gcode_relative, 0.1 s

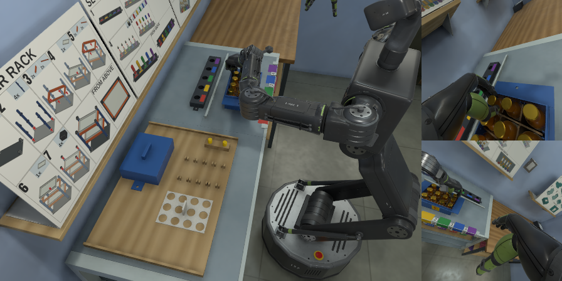R 314 -374 1167, 0 0 -100, 100 0 0, 96, tips 15 -12 123, 21 106 124, 4 106 125, -13 107 122, -28 104 102. L 574 -137 909, 10 -11 -99, -86 50 -14, 20, tips 15 -28 125, 23 -62 126, 6 -63 126, -10 -41 62, -21 -40 56. Base. Camera 112 956 1778, 32 -58 -75, -88 -48 0

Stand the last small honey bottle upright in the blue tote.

T2 G91 G1 X0.0 Y0.0 Z0.0 A0.0 B0.0 C0.0 S4.6
T2 M100 (thumb) 0.0 2.1 1.0
T2 M100 (middle) 0.0 -0.7 1.0
